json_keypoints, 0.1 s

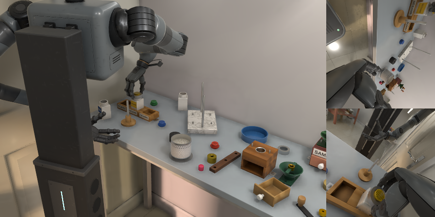R 488 -9 108, 0 0 -100, -89 45 0, 44, tips 16 15 124, 26 76 125, 6 74 125, -13 40 66. L 100 -67 143, 20 -91 35, -35 27 90, 96, tips 17 13 122, 29 -106 123, 6 -107 125, -18 -107 121. Base. Camera -967 -680 818, 84 30 -45, 34 -94 0
{"right": {"points": [488.8, -9.3, 227.9, 516.9, -23.7, 107.8, 459.9, 4.9, 108.0], "thumb": [16.1, 15.0, 123.5], "index": [26.2, 76.4, 124.7], "middle": [5.6, 74.1, 124.7], "ring": [-13.1, 40.3, 65.7]}, "left": {"points": [75.7, 43.1, 100.7, 79.5, -51.0, 195.1, 120.1, -82.2, 91.0], "thumb": [16.9, 12.7, 121.9], "index": [29.1, -106.0, 123.5], "middle": [5.6, -106.9, 124.6], "ring": [-18.0, -107.0, 121.0]}, "base": [0.0, 0.0, 0.000]}

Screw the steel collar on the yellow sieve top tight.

{"right": {"points": [489.1, -10.9, 227.8, 502.9, -30.1, 107.7, 474.4, 8.5, 107.8], "thumb": [18.1, 26.6, 121.8], "index": [26.2, 71.4, 124.1], "middle": [5.6, 70.4, 123.0], "ring": [-13.1, 40.3, 62.7]}, "left": {"points": [75.4, 42.5, 100.8, 79.2, -51.6, 195.1, 119.9, -82.8, 91.0]}}
